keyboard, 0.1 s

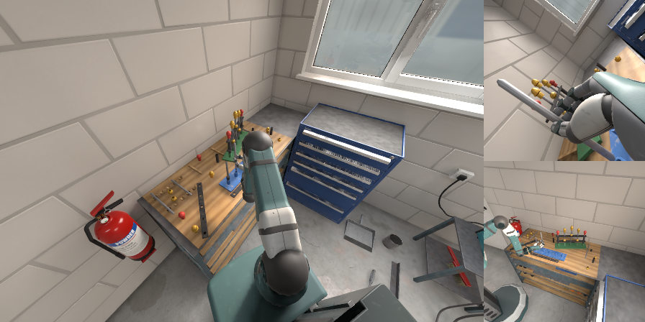R -31 647 670, -73 -14 67, 67 0 74, 6, tips 14 36 124, 24 57 125, 5 58 125. Base. Head -25 45. Camera 835, 0 71 71, 100 0 0

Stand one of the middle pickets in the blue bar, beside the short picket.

> f3 x6
